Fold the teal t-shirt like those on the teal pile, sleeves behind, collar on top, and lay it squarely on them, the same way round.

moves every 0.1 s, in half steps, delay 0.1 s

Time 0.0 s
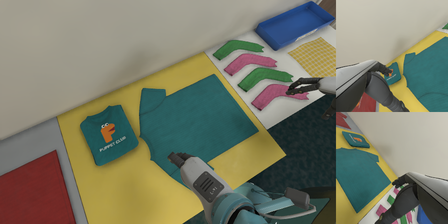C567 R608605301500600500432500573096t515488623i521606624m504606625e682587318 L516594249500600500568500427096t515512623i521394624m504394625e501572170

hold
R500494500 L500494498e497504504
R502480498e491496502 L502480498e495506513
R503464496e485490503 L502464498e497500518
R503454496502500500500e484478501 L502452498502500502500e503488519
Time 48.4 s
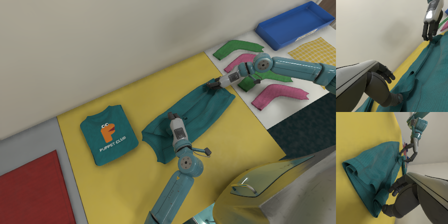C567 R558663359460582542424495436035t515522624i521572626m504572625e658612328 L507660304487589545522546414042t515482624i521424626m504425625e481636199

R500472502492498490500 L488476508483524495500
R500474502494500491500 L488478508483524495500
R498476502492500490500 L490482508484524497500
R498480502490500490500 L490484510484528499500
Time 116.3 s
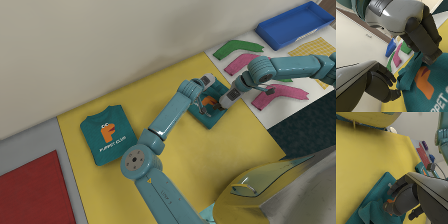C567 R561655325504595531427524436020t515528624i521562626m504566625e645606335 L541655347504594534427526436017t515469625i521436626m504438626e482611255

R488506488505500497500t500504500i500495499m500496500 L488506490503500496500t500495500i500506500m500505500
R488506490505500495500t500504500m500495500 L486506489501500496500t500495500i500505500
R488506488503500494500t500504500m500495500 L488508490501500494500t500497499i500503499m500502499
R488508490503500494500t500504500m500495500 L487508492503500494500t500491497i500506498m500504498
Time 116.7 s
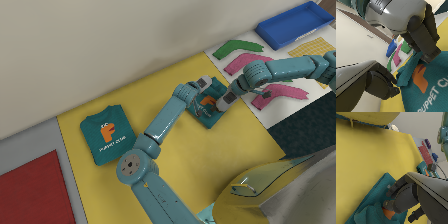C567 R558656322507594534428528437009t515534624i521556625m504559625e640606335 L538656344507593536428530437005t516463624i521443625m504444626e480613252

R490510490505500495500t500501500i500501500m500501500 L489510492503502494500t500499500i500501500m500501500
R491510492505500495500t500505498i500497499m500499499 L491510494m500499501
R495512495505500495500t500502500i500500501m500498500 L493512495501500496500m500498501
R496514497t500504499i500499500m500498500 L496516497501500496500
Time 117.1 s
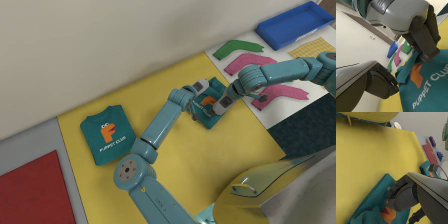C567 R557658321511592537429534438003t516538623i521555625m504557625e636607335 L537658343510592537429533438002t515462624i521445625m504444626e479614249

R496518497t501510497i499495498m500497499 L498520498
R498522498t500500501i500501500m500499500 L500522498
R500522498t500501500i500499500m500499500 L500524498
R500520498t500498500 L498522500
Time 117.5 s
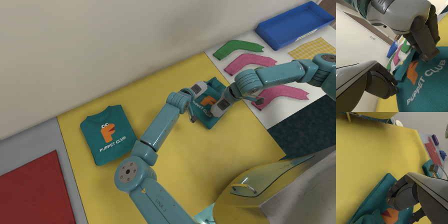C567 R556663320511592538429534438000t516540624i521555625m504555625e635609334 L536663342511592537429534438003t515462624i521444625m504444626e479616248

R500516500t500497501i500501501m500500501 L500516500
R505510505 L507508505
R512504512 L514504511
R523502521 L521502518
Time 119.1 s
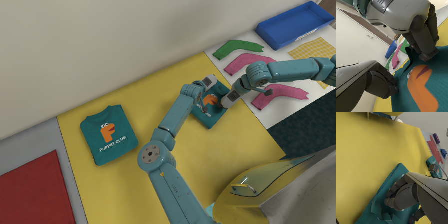C567 R570665332511592538429534438003t515537625i521556626m504556626e651606333 L550666355511592537429534438003t515462624i521444625m504444626e495617261

R511500508 L511500508
R509500508 L509500508
R509500508 L507500507
R507500507 L507500507
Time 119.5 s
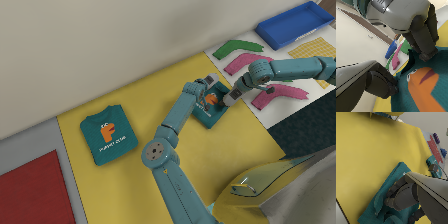C567 R572665335511592538429534438003t515537625i521556626m504556626e653606333 L553666357511592537429534438003t515462624i521445625m504444626e497617262

R505500505 L505500505
hold
hold
hold
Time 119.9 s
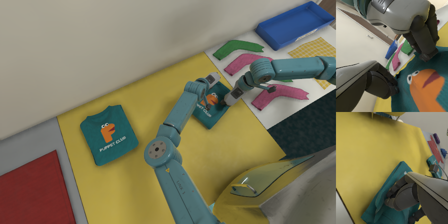C567 R573665335511592538429534438003t515537625i521556626m504556626e653606333 L553666357511592537429534438003t515462624i521445625m504444626e498617263

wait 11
R502500502 L502500502
R506502503 L505502505
R507502505 L507502505
R509502506 L509502508
R509502508 L506502509
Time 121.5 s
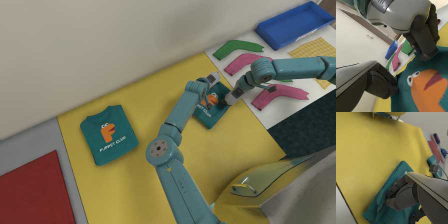C567 R574666336511592538429534438003t515537625i521556626m504556626e655605333 L554666358511592537429534438003t515462624i521445625m504444626e500617264

R511502508 L508502510
R513502508 L512502510
R514502511 L512502512
R516502511 L514502515
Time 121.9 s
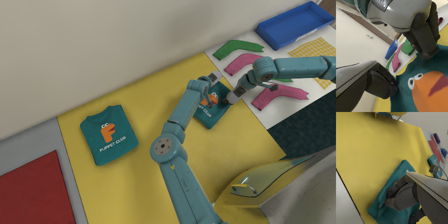C567 R577666338511592538429534438003t515537625i521556626m504556626e657605332 L557667361511592537429534438003t515462624i521445625m504444626e503617266

R516502513 L515500515
R517502515 L517500515
R521502516 L519502518e528488515
R521502516 L519502518e529484518
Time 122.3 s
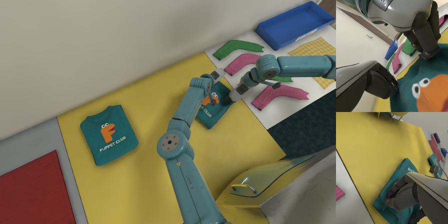C567 R581666341511592538429534438003t515537625i521556626m504556626e660604332 L560667364512592537429534438003t515462624i521445625m504444626e509616269

R519502516 L517500517e528486515
R516500513 L516500513e524490513
R512496510 L512496510e518490512
R511490508 L510490510e510486510
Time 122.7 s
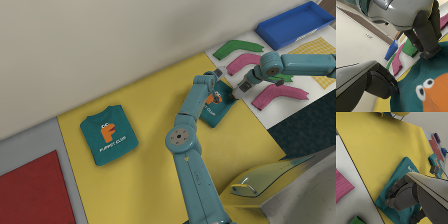C567 R585666344511592538429534438003t515537625i521556626m504556626e663603331 L564666367511592537429534438003t515462624i521445625m504444626e514613272

R509484506 L509486508e504484509
R507480505 L507480505
R506478503 L503476505
R502478500498506502500 L502478502498500502500
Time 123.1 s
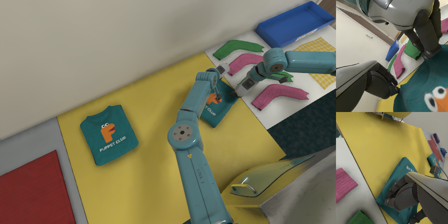C567 R586662345511592538429534438003t515537625i521556626m504556626e665601331 L565663369511592537429534438003t515462624i521445625m504444626e514610273

R500478500495514505500 L500478500495500503500
R502478498495518507500 L498478498495500505500
R503478494494518509500 L495478495493500505500
R504478491493518507500 L493478495493500505500
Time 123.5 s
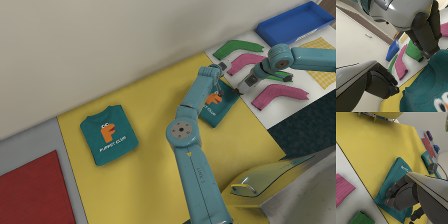C567 R586658344511594533421528445003t515537625i521556626m504556626e668599330 L565658368509594534428529437003t515462624i521445625m504444626e512606275

R502480490493518507500 L491480494493500505500
R502480490495516507500 L489480492495502505500
R502480488495516507500e517486495 L490478490495502505500
R503480486495514505500 L490480490495500505500
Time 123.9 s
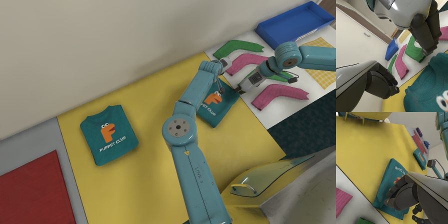C567 R587653342510596527413521456003t515537625i521556626m504556626e671597329 L562653366505595529427523436003t515462624i521445625m504444626e509602275

R501480486495514505500 L488480490495500503500
R500482488495512505500 L488482490495500503500
R500484488495510505500 L488482490495500503500
R500486488497510506500 L489484492495500503500e486480499
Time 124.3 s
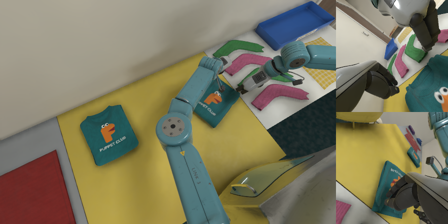C567 R587650339508597523409517462003t515537625i521556626m504556626e674595328 L560650364503596527426520435003t515462624i521445625m504444626e505598275

R500486490497508504500 L491486492e488482500
R501488492497506504500 L491488492498500502500e490492498
R500492492498506502500 L493492493e493500497
L496496497498500500500e496502497
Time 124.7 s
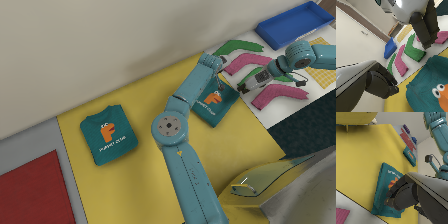C567 R587647337507597521407514467003t515537625i521556626m504556626e675594327 L558647362501597525426518435003t515462624i521445625m504444626e503596275

hold
R500500500
R500498500
hold
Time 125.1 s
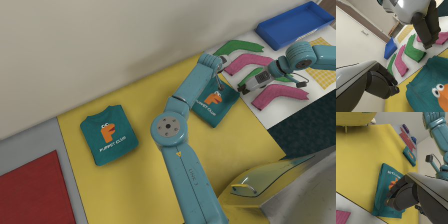C567 R587647337508598521407514467003t515537625i521556626m504556626e675594327 L558647362502597524426518435003t515462624i521445625m504444626e503596275

hold
L498500500
R498500502 B500501498
R495500503500498500500 L494500501 B500502496
R493500503 L492500500500498500500 B499502495
R491500504500496500500 L487500502500496500500 B499502493
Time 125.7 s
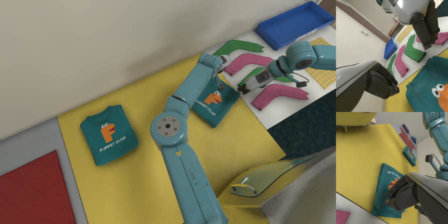C567 R587647337508598521407514467003t515537625i521556626m504556626e675595326 L557647362502597524426518435003t515462624i521445625m504444626e502596275

R491500504 L487500502500496500500 B499503491
R489500506500496500500 L484500501500496500500 B499505489
R484500507500494500500 L480500500500494500500 B498505488
R482500507500494500500 L478500500500494500500 B498506486
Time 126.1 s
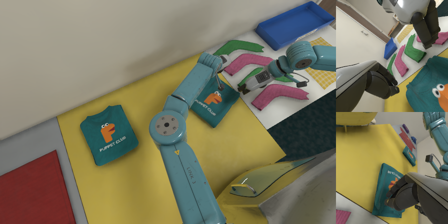C567 R587647337508598521407514467003t515537625i521556626m504556626e674596323 L557647362502597524426518435003t515462624i521445625m504444626e501596276

R484500509500494500500 L479500502500494500500 B498506485
R482500509500492500500 L475500503500492500500 B498506484
R478500510500492500500 L471500503500492500500 B498507482
R478500510502492500500 L471500501500492500500 B498508481
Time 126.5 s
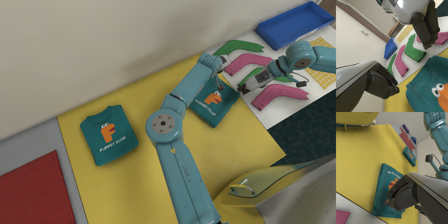C567 R587647337507598521407514467003t515537625i521556626m504556626e673597319 L557647362502597524426518435003t515462624i521445625m504444626e498596277

R476500510502492500500 L469500502500492500500 B498508480
R475500512500492500500 L467500502500492500500 B497508479
R475500514500490500500 L467500502500490502500 B497509478
R475500512500490500500 L467500502500490500500 B497509477
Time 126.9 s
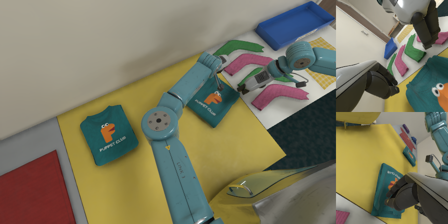C567 R587647337507597521407514467003t515537625i521556626m504556626e671598314 L557647362501597524426517435003t515462624i521445625m504444626e495596279

R473500511500490500500 L465500502500490500500 B497509477
R473500511500490500500 L463500503500490500500 B497509477
R473500513500490500500 L463500501500490500500 B497510477
R471500513500490500500 L463500501500490500500e477492494 B497510476
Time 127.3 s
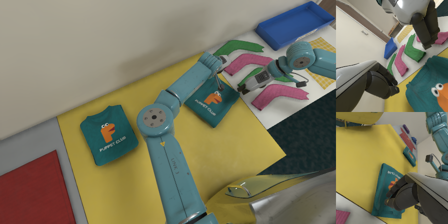C567 R587647337507598521407514466003t515537625i521556626m504556626e669599309 L557647362501597524426517435003t515462624i521445625m504444626e492596281

R471500513500490500500 L465500502500490500500 B498510476
R473500513500490500500 L465500504500490500500 B498509476
R473500513500492500500 L465502504500490500500 B497509477
R473500511502492500500 L465500502500490500500 B497509478
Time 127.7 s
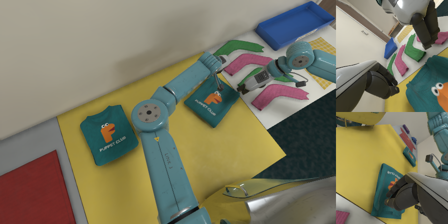C567 R586647337507598520407514466003t515537625i521556626m504556626e666600303 L557647362501597524426517435003t515462624i521445625m504444626e489595283

R476500510502490500500 L465498502500490500500 B497509478
R475500512500490500500 L469500502500492500500 B497508478
R477500512500492500500 L469502502500492500500 B498508479
R478500510500492500500 L471500501500492500500 B498508481
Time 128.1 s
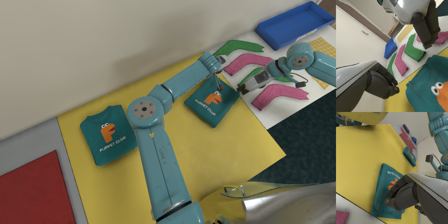C567 R586647337507597521407514467003t515537625i521556626m504556626e663600298 L557647362501597524426518435003t515462624i521445625m504444626e486595286

R478500510500492500500 L471500503500492500500 B498508482
R480500510500492500500 L473500503500492500500 B498507483
R482500509500494500500 L477500502500494500500 B498506484
R482500507500494500500 L479500502500494500500 B498506485
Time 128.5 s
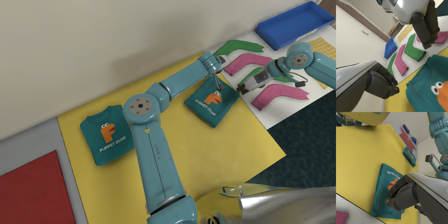C567 R586647337507598521407514466003t515537625i521556626m504556626e659600295 L556647362502597524426518435003t515462624i521445625m504444626e484595288

R484500507500494500500 L480500500500494500500 B498505487
R486500508 L482500501500494500500 B498504489
R491500506500496500500 L486500501 B499504490
R491500504 L489500502500498500500 B499504491
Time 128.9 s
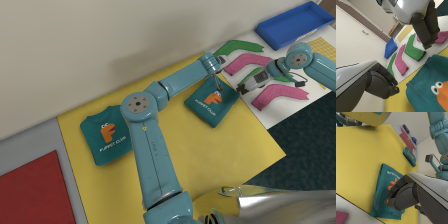C567 R586647337507598521407514467003t515537625i521556626m504556626e657600292 L557647362502597524426518435003t515462624i521445625m504444626e482595289

R491500502500498500500 L489500502500498500500 B499503494
R496500501500498500500 L492500499 B499501496
L496500499500498500500 B500501497
R500500502
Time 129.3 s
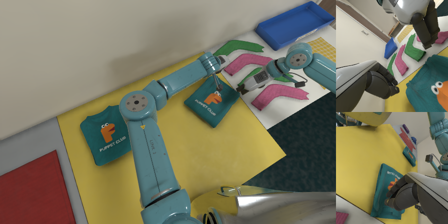C567 R586647337507598521407514467003t515537625i521556626m504556626e656600291 L556647362502597524426518435003t515462624i521445625m504444626e482595290

hold
hold
hold
R500500500500504500500t500498500i500503500m500503500 L500500500t500503500i500497500m500497500
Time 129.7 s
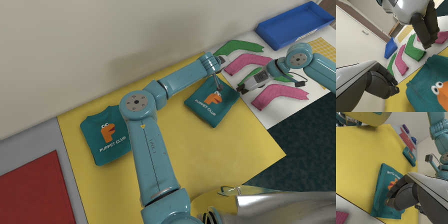C567 R586647337507598521407514467003t515537625i521556626m504556626e656600291 L556647362502597524426518435003t515462624i521445625m504444626e482595290

R500500500498508502500t500492500i500508500m500509500 Lt500509500i500491500m500492500
R500500498498510502500t500487500i500513500m500514500 L500502500498500500500t500514500i500486500m500487500
R500500500497512504500t500483500i500517500m500516500 Lt500517500i500483500m500483500
R500500500497514504500t500484500i500516500m500515500 L500502500498500500500t500515500i500485500m500485500
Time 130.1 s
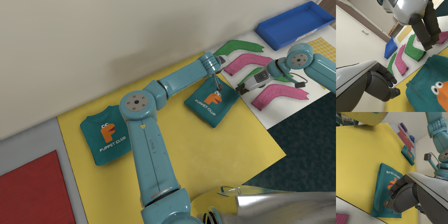C567 R586647337507598519404512473028t515525625i521568626m504569626e657600290 L556647362502597524426517434029t515475625i521431625m504431626e482595290

R502500500497516504500 L500502500498500500500
R502500498497518504500 L500502500498500500500
R500500500495520503500 L500502500498500500500
R500500500495522503500 L500502500498500500500
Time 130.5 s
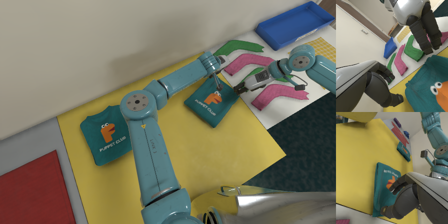C567 R586647336507599515401509486048t515515625i521579626m504579626e659601289 L556648362502597522426517434048t515484624i521422625m504421626e482595290

R500500500495522503500 L500502500496500499500
R500502498495524505500 L500502500
R500502498495526505500 L500502500498500500500
R500500500495526505500 L500502500496500499500
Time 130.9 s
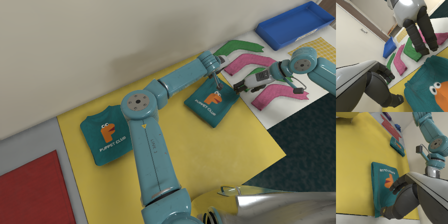C567 R586647336507599511400507501049t515515625i521579626m504579626e661602288 L556648362502598520426516434048t515485624i521422625m504421626e483595290

R500500500495528505500 L500502500
R500500500495530507500 L500502502496502499500
R500500500493530507500 L500504500496502499500
R500500500493530507500 L500504500496500499500
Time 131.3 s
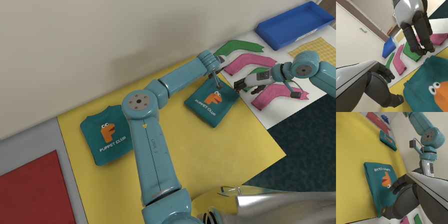C567 R586647336504600505402503522049t515515625i521579626m504579626e664603286 L556649362503598518426514434048t515485624i521422625m504421626e483595290

R500502500493532505500 L500504500496500499500
R500502500495532505500e514498492 L500502500496500499500
R500502500495534507500 L502504500496500499500
R500500500493534507500 L500504500496500499500
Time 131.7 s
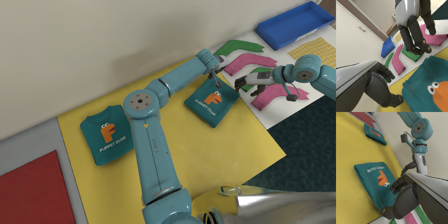C567 R586647336500600500412500547049t515515625i521579626m504579626e666604284 L556650362504599514426512434048t515485624i521422625m504421626e484596291

R500502498493534507500 L500504500496500499500
R500502500493536507500 L500504500496500499500
R500502500493536507500 L500504500496502499500
R500502500493536507500 L500504500496500499500
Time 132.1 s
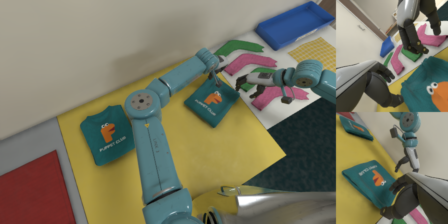C567 R585648335495600495424499566049t515515625i521579626m504579626e667605283 L557650362504599512426511434048t515485624i521422625m504421626e485596291

R500502498493536507500 L500504500496500499500
R500502498495536507500 L500504498494500499500
R500504500497536507500 L500504500
R498502500499534508500 L500504500496500499500
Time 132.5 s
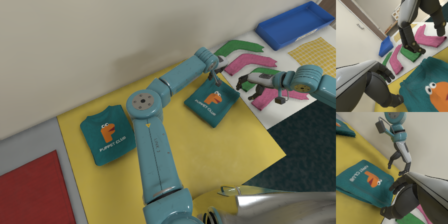C567 R585648335487599493447499585049t515515625i521579626m504579626e667608281 L556651361505600508426509433048t515485624i521422625m504421626e486596291

R498502500499532506500 L500504500496502499500
R498504500501530506500 L500504500496502499500
R496506499501530506500 L500504500494500499500
R496506501499532506500e490512500
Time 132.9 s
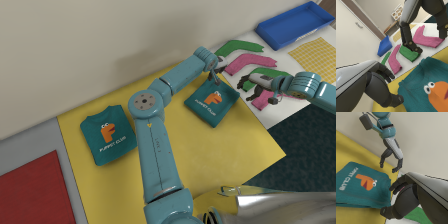C567 R585649335481598497468497595049t515515625i521579626m504579626e666612280 L557652361506600505426507434048t515485624i521422625m504421626e487597291

R495504503499532506500 L500502500496500499500
R495504503501530506500 L500504502496500499500
R496506501501530504500 L500506502496500499500
R495506503501530504500 L502504500496500499500
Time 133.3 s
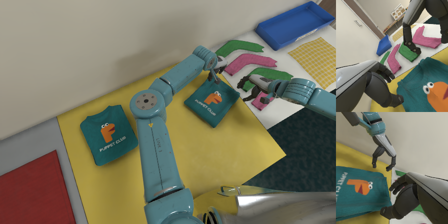C567 R584650336477597501488496599049t515515625i521579626m504579626e663615280 L557653361506600502426506433048t515485624i521422625m504421626e489597291

R495508503499530506500 L500504500496500499500
R495506503499528506500 L500504498496502499500
R495506503501528504500 L500504500496502499500
R493506505501526504500 L500502500496500499500
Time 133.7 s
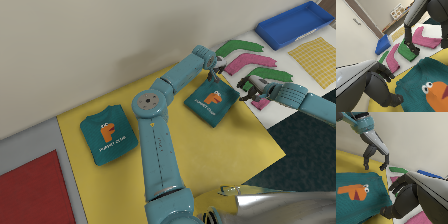C567 R582651337474596507512496599049t515515625i521579626m504579626e659619280 L557654361507600499425504434048t515485624i521422625m504421626e490598292

R493508505501526504500 L500504500496500499500
R495508505499526504500 L500504500496500499500
R495508503499524504500e477508504 L500504500496500499500
R493506505501522504500e479506504 L500502500496500499500
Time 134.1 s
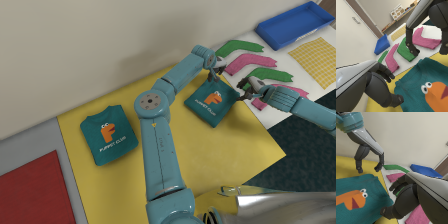C567 R581653338473595511529497596049t515515625i521579626m504579626e654622280 L557654361507600496425503434048t515485624i521422625m504421626e491598292

R493506505501522504500 L500502500496500499500
R495506505499522504500 L500502500
R495506503499520504500 L500502500498500500500
R493506503501518504500 L500502500498500500500
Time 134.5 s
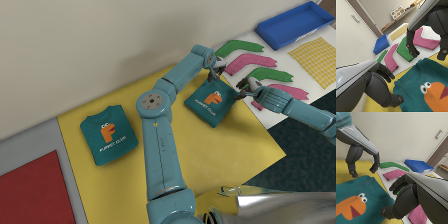C567 R580654339471594516545498589049t515515625i521579626m504579626e649624281 L557655361508600494425502434048t515485624i521422625m504421626e492598292

R495506503502518502500 L500502500498500500500
R495504503500516502500 L500502500498500500500
R495504503500514502500 L500502500498500500500
R495504503499512504500 L502502500498500500500
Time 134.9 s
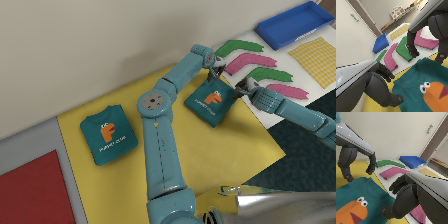C567 R579655340472594520556499583049t515515625i521579626m504579626e644626281 L557655361508599492425501434048t515485624i521422625m504421626e493599292

R498504502500512502500 L502502500498500500500
R498502502502510502500
R496502501502508502500
hold
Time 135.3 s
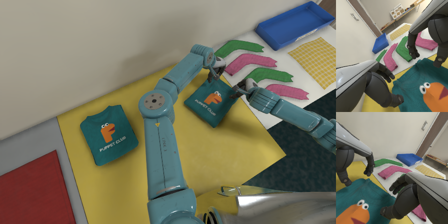C567 R578656340471593523562500579049t515515625i521579626m504579626e642627281 L557656361508599491425500434048t515485624i521422625m504421626e493599292

hold
hold
R502504500 L498504500
R500508500500500498500 L498508500
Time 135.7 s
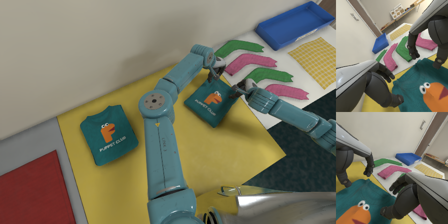C567 R578656341471593523562500578049t515515625i521579626m504579626e642627281 L557656361508599491425500434048t515485624i521422625m504421626e493599292

R500512500 L500514500
R500516500502500498500 L500516500
R500520500502500498500 L500520500500500498500
R500520500502500498500e502502498 L500522500
